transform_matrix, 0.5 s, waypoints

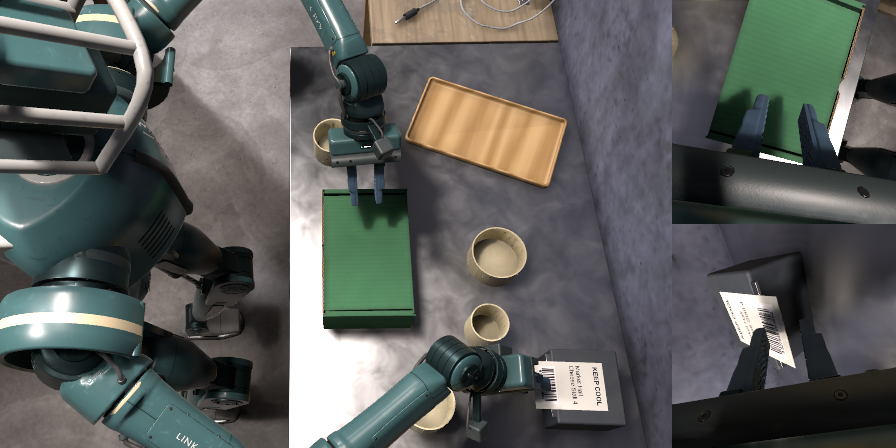R 691 -249 942, 73 -5 -68, -68 5 -73, 30. L 436 57 1025, 5 -51 -86, -100 -7 -2, 30. Base. Camera 363 -421 1971, 2 41 -91, 100 -3 1
right matrix: -0.072 -0.682 0.728 0.691 -0.997 0.053 -0.050 -0.249 -0.005 -0.729 -0.684 0.942; gripper: 0.030
left matrix: 0.052 -0.997 0.050 0.436 -0.860 -0.070 -0.506 0.057 0.508 -0.017 -0.861 1.025; gripper: 0.030
base: 0.000 0.000 0.000

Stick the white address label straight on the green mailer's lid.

right matrix: -0.072 -0.681 0.729 0.706 -0.997 0.052 -0.050 -0.249 -0.004 -0.731 -0.683 0.953; gripper: 0.000
